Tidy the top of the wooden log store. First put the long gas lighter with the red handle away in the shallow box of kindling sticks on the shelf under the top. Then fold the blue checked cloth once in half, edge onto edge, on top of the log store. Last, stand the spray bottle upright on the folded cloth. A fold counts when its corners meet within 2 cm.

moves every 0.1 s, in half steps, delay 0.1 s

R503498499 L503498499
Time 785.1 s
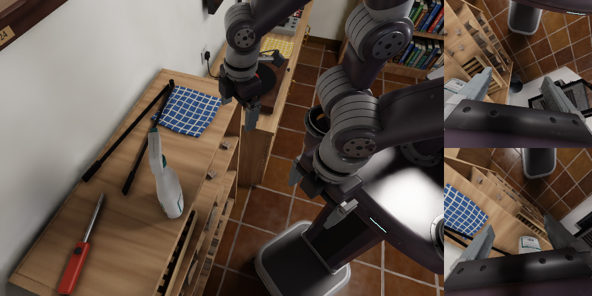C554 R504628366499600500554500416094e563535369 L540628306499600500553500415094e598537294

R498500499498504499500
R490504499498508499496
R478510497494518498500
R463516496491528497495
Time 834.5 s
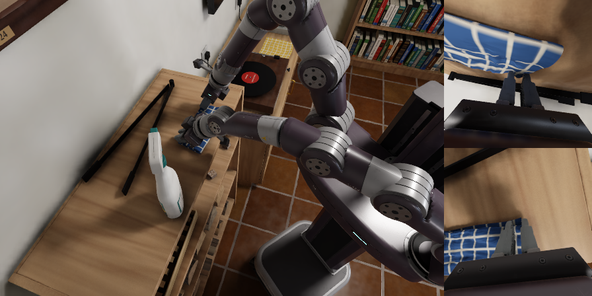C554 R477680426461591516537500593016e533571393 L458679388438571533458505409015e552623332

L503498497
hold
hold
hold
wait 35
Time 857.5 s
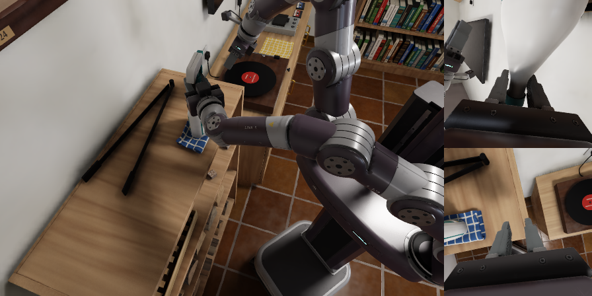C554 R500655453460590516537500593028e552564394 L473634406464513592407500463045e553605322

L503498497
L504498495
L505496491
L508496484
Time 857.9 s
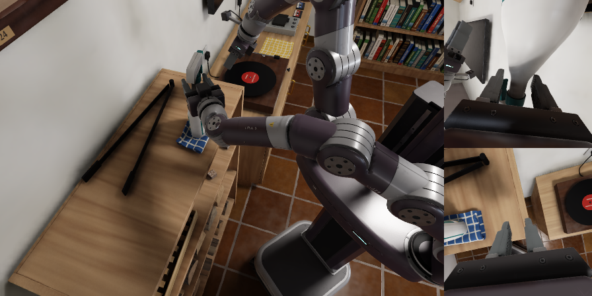C554 R500655453460590516537500593028e552564394 L473634405464513592407500463052e553604322

L511494472
L515492463
L520490454
L524490447
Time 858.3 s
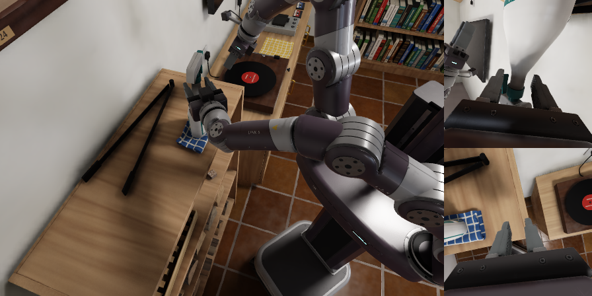C554 R500655453460590516537500593028e552564394 L476633399463513592407500463052e554600319

L531490441
L534490437
L539488435
L541490434
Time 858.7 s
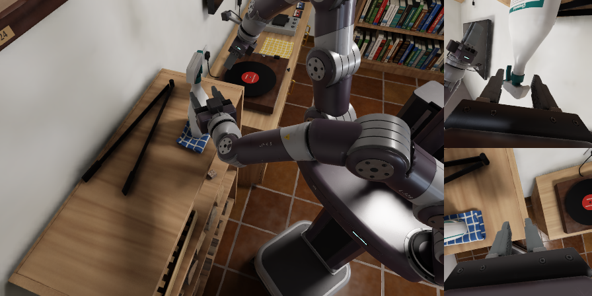C554 R500655453460590516537500593028e552564394 L482631387463513592407500463052e558591313

L539490439
L534492450
L525494464
L516496478
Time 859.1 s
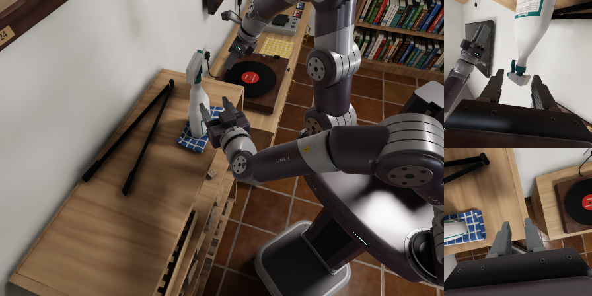C554 R500655453460590516537500593028e552564394 L489630376463513592407500463052e564584306

hold
hold
hold
hold
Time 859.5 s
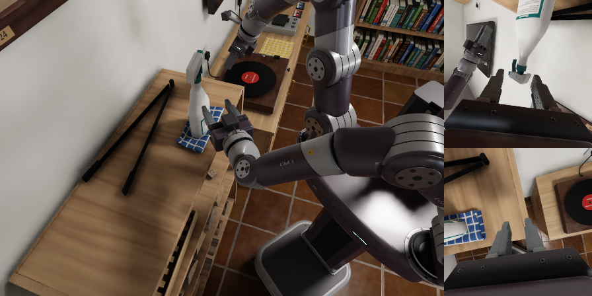C554 R500655453460590516537500593028e552564394 L490630374464513592407500463052e565582305

hold
hold
hold
L501500498
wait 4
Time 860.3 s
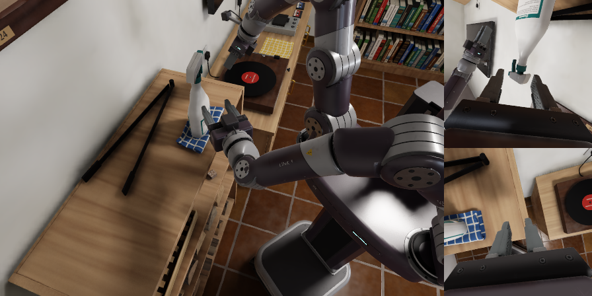C554 R500655453460590516537500593028e552564394 L490630374464513592407500463052e565582305

hold
hold
hold
hold
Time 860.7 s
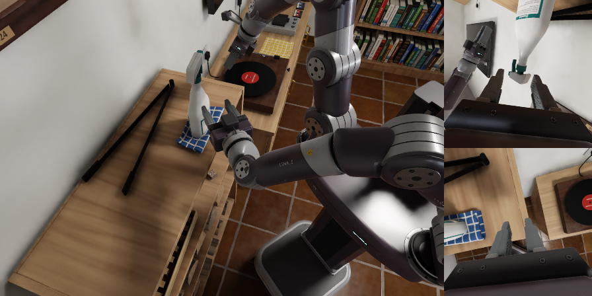C554 R500655453460590516537500593028e552564394 L490630374464513592407500463052e565582305

hold
hold
hold
hold
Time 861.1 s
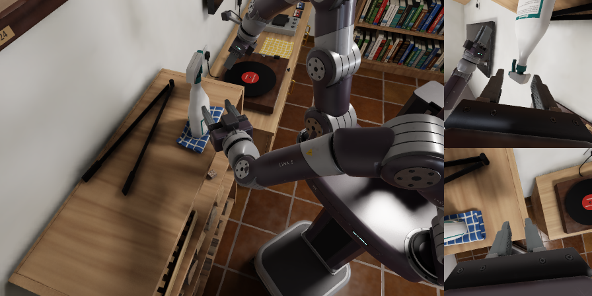C554 R500655453460590516537500593028e552564394 L490630374464513592407500463052e565582305

done
